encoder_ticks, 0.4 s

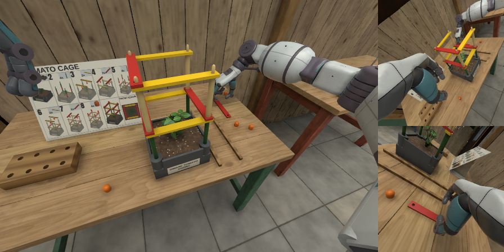R joints 105 71 -70 73 122 -78 -78, 731 -554 53, 1 4 -100, 26 96 4, 23, tips 25 28 134, 25 88 135, 9 54 93. L joints 138 52 -60 131 99 -84 39, 520 77 395, 0 0 -100, -71 70 0, 36, tips 21 -30 153, 34 -86 154, 9 -86 155. Torso joints 279. Base. Head -32 43. Camera 248 -44 493, 62 -39 -68, -53 -85 0
3239,2857,1257,2884,3435,1158,1159,23,25,28,134,25,88,135,9,54,93,3618,2644,1360,3541,3172,1088,2495,36,21,-30,153,34,-86,154,9,-86,155,279,0,0,2048,1681,2539

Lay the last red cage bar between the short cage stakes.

3235,2858,1258,2882,3432,1161,1156,23,25,28,134,25,88,135,9,55,93,3618,2644,1360,3540,3172,1088,2495,36,21,-30,153,34,-86,154,9,-86,155,279,0,0,2048,1682,2539
